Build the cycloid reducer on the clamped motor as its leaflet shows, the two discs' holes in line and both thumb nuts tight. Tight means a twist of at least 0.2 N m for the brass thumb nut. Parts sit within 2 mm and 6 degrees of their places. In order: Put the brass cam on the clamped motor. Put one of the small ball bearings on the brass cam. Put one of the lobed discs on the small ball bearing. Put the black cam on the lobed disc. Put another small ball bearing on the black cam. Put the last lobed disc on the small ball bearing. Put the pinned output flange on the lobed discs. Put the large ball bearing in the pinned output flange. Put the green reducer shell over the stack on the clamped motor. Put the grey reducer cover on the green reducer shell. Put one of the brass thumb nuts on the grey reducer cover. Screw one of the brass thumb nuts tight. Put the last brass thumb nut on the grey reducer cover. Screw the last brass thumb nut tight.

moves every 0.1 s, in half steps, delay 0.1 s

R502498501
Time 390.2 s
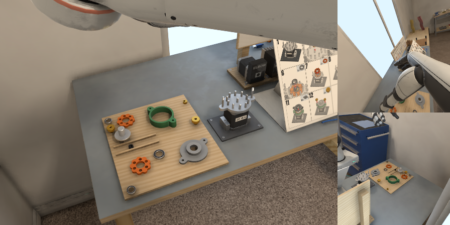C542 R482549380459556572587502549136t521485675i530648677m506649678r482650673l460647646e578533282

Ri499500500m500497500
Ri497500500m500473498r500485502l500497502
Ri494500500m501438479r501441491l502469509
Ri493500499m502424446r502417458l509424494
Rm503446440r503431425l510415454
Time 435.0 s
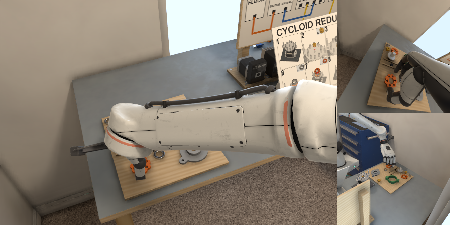C542 R469652368500600500489500599036t522527666i521606667m509562605r486557593l470555584e563549289

R504514502t500509498i501492498m500500498r500500498l500500498
R502512501500502500500t501515496i502486495m500500495r500500496l500500496
R502506501t502518495i503481493m500500495l501501496
Rt502512496i502489495m500500495r500500496l501501496
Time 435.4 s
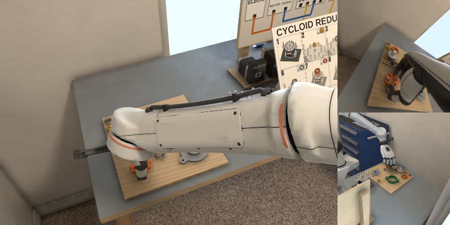C542 R470654369500600500489500599023t521535663i522598665m509562602r486557591l470556582e562549290

R503506499t502509496i502492496m500500496r500500496l501501497
Ri501493496m500500496r500501496l501501497
Rt501507497i501495497m501500496r500501496l500501497
Rt501504498i501497498m501500496r499501496l500501497
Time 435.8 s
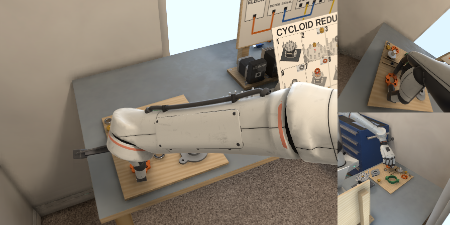C542 R470655369500600500489500599024t522534662i523598664m509562596r486557586l470557577e562550290

Rt500501499i500499499m500500496r499501496l500501497
Rt500502499i500498499m500501497r499502498l500501498
Rt501510497i501491497m500501500l500501500
Rt502517496i503485495m500501500
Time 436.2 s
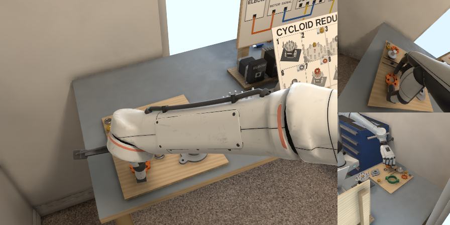C542 R470655369500600500489500599025t522534661i523599663m509563591r486559581l469559573e561550290

R502502501t502516496m500501499r500502499l500500499
R502504501t502517494i503485493
R502506501t502517493r500501498
Rm500500499
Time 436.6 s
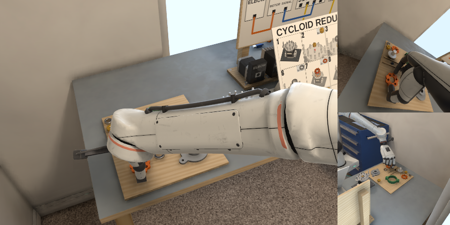C542 R470655369500600500489500599026t522534661i523599662m509564590r486561580l469559573e561550290

R502506501t502516494
Rt502515494i502486494
Rt502515495i502487495
Rt502514495i502488495
hold
Rt502515495i502487495
Rt502516494i502486494
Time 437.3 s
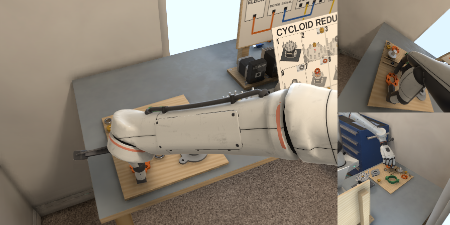C542 R470656369500600500489500599027t522533659i523599661m509564589r486561580l469559572e561550290

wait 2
R503494499
R503482499
R506462502
R512448507500498500500
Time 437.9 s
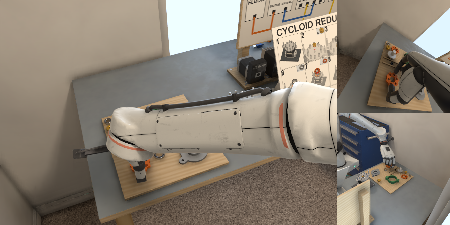C542 R470653369500600500489500599027t522533659i523599660m509564589r486561580l469559572e562550290

R525436513
R537426520500496500500
R551424528500494500500
R565428536500494500500
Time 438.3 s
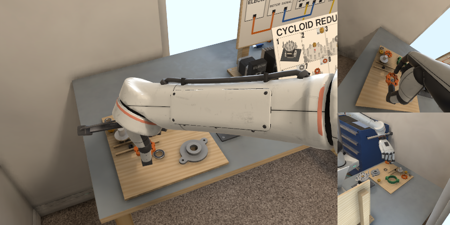C542 R476639372500600500487500599027t522533659i523599660m509564589r486561580l469559572e568549286

R577436544500492500500
R583444546500492500500
R588454549501492498500
R588464549501492498500
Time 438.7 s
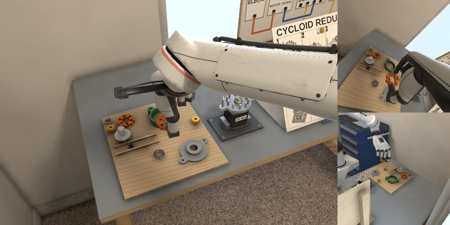C542 R492626382499600499481500598027t522533659i523599660m509564589r486561580l469559572e577549280

R592472550501492498500
R594478551501490498500
R591486552503490499500
R593492553503492499500
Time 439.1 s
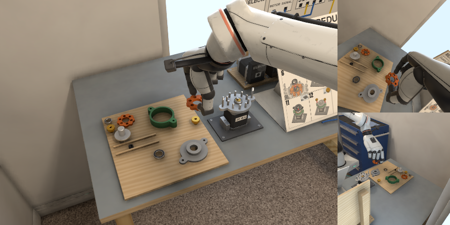C542 R514620394499600500472500596027t522533659i523599660m509564589r486561580l469559572e579549274

R590502549501492498500
R586508548501492498500
R576518541501494498500
R560526532501494498500
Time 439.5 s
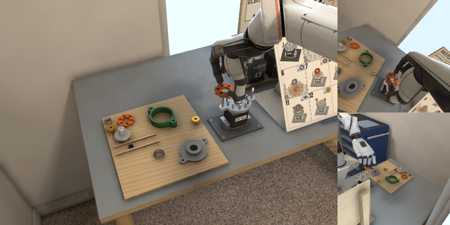C542 R532622405499600499466500594027t522533659i523599660m509564589r486561580l469559572e576549276

R543532523
R527530514
R515526506501500498500
R506518502
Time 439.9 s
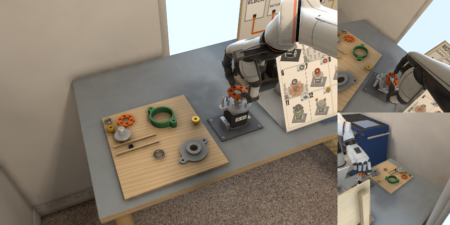C542 R539629409499600499464501593027t522533659i523599660m509564589r486561580l469559572e574549279

R500508500503500499500
hold
hold
hold
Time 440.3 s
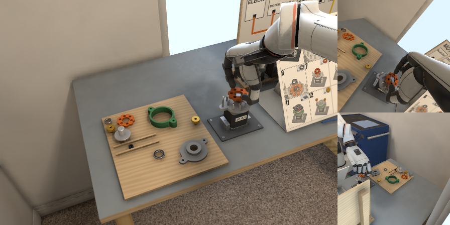C542 R539630409500600500464500593027t522533659i523599660m509564589r486561580l469559572e574549279

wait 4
R503500497
R503502497
R502506496
R501508498
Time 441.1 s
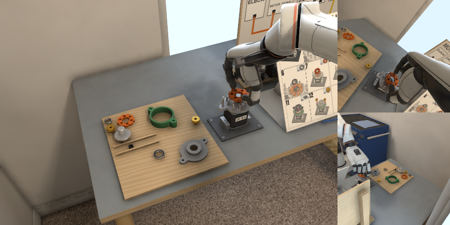C542 R539631408500600500464500593027t522533659i523599660m509564589r486561580l469559572e575549279

R500506500
R500502500
hold
R501500498
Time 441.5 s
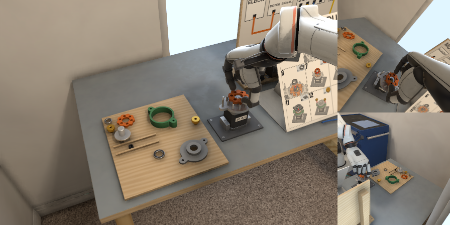C542 R539632408500600500464500593027t522533659i523599660m509564589r486561580l469559572e574549279

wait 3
R502500501
R502502501
hold
Rt501512496i502489496
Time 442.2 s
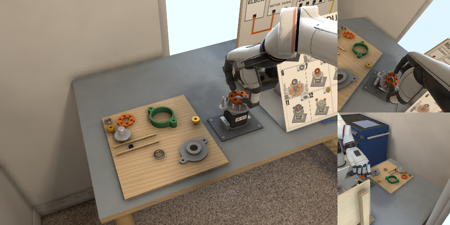C542 R539632408500600500464500593027t522533659i523599660m509564589r486561580l469559572e574549279

Rt500504499i501496499
Rt500499501i500500501
Rt497500501i499501503
Rt499498504i499502505
Rt499496506i499503506
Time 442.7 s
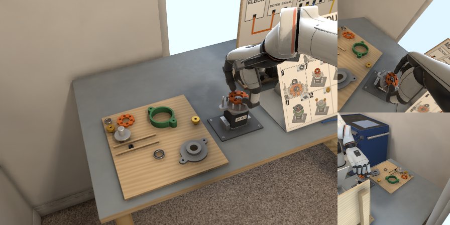C542 R539632408500600500464500593027t522533659i523599662m509564589r486561580l469559572e574549279

R501502498t501496506i499505506
Rt501495505i499506505
Ri500503502
Rt499494503i500499499
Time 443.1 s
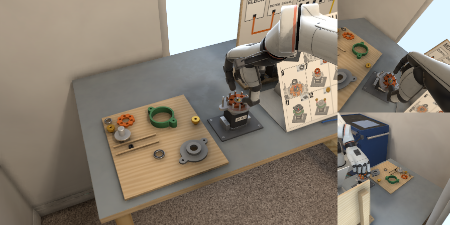C542 R539631408500600501464499593029t521534664i522604669m509564589r486561580l469559572e574549279

Rt498493502
Rt498492502
Rt499491502
Rt500491502
Rt500490502
R502510496t500488504i500502503m500500502r500499501l500499501
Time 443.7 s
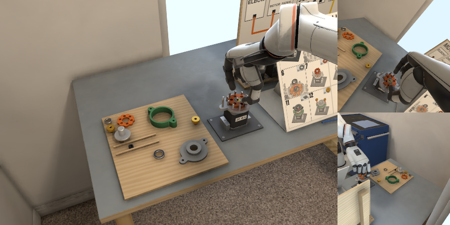C542 R539631409500600500464500593028t520533664i522603668m509564589r486561580l469559572e574549279

R498504495t501488504i500504503m500499508r500499502l500498505
R492496494500496500500t501488503i500504502m500499508r501497509
R475480493502486501500t501499502i500503501m500500509r500498506l501498508
R455476487500476500500t501505498i500500495m499499510r500498511l502499508
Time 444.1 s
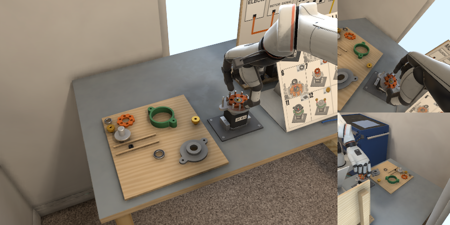C542 R536629408500600500460500592042t521521668i521607671m509563598r486558587l469556578e575549279

R436482481500466500500t503512487i502494485
R419486476500456500500t503513486i502490486l501500503
R405494472500448500500t502510490i502491492
R397500471500444500500t499502501i500497500m500500498r500500499l500500499
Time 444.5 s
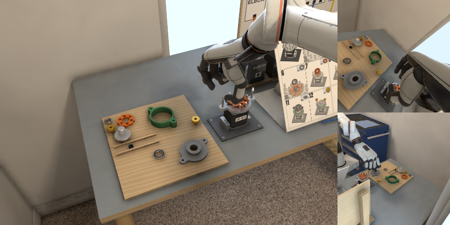C542 R522626403502600501437500578024t524535656i523599657m508562606r486557594l470556584e574548281

R395506470499444502500t499495501i500498500m501500500r499500500l500500501
R395510470499444502500t500497499i500498500
R393516470499444502500t501501497m500500501l500500501
R393520470499444502500
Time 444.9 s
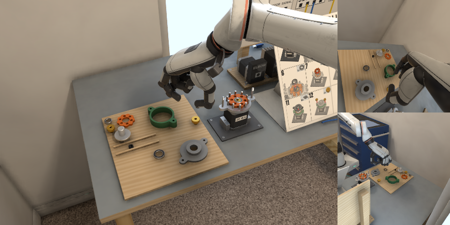C542 R499628397503600502411501545024t523533655i524596657m509562605r485557594l469556585e571549290

R395528470498444504500t501506499i501496499m500500499r500500499l501500499
R399534472498444504500t501512497i502490496m500500496r501500496l501500496
R407542473498448504500t500502500i500499499m500501500r501500500l501500500
R413548474500454504500i499504501m500500502
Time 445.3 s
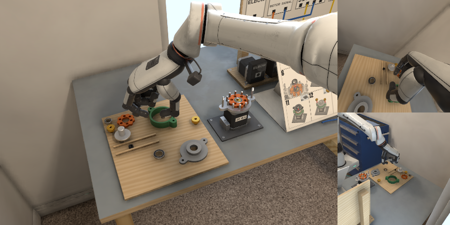C542 R474636390502600503400502500011t524543653i525589654m509562603r486557592l470556583e560553306

R431552479501464503500l500500502
R446554483499470502500t500498501
R467550490498482504500
R483546495498490504500
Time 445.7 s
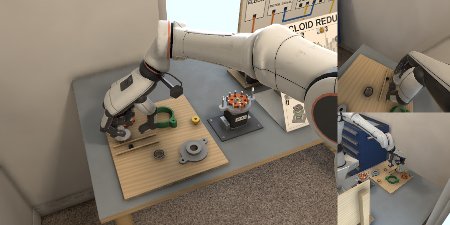C542 R463646387501600503402501478018t524538654i524595656m509561606r486557594l470556585e553556314

R494532498
R498520499
R502508501
R503502499502500501500
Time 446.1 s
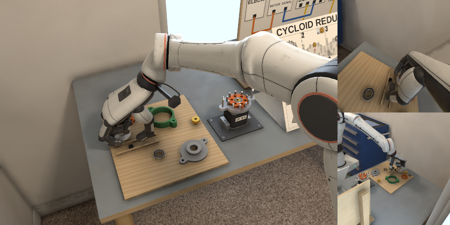C542 R461652386500600503403500476019t524538655i524595656m509561606r486557594l470556585e550558317

hold
hold
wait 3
R499502502t500507500i500495500
R497508503500502500500i501490501
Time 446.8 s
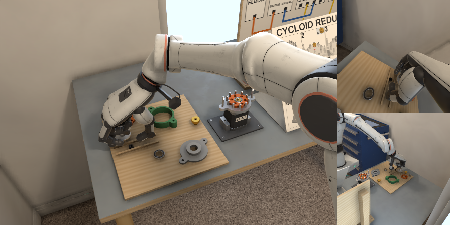C542 R461652386499600504403500475019t524538655i524595656m509561606r486557594l470556585e550558316

R497514501i500495500
R501516498500502500500i501495500
R501514498
R500510500t500501500
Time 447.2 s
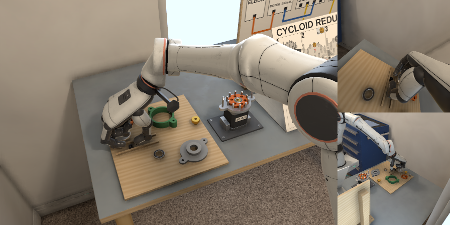C542 R460656387500600503403501477008t524545655i525588657m509561606r486557594l470556585e549559317

Rt500503500
Rt501500500
Rt501503498i501495498m500500498r499501499l500500499
Rt501508496i501490495m500500495r499501496l501500496
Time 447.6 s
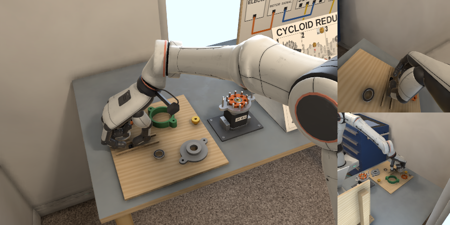C542 R460656387499600504403500477005t524547655i526585657m509561606r486557593l470556585e549559317

Rt501512495i502487494r500500496l501501496
R505506498t499499502i499504502m500500502r500500502l500500502
Rm500500503l500500503
Rm500500503r500500504
